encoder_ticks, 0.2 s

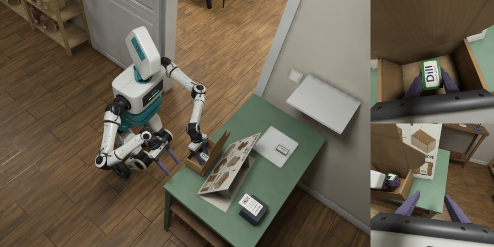R joints 48 58 -24 129 -127 96 43, 517 -298 138, 70 1 -71, 3 -100 2, 80. L joints 87 -5 -84 63 -119 81 63, 605 -84 21, 44 -4 -90, -9 -100 0, 50. Torso joints 206. Base. Camera 953 -1000 1666, -29 52 -80, 82 56 7
2598,2704,1772,3511,608,3140,2537,80,3034,1995,1089,2764,695,2974,2764,50,206,0,0,2048

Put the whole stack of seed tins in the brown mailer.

2645,2687,1750,3472,639,3143,2443,80,3035,1995,1090,2764,695,2974,2764,70,206,0,0,2048
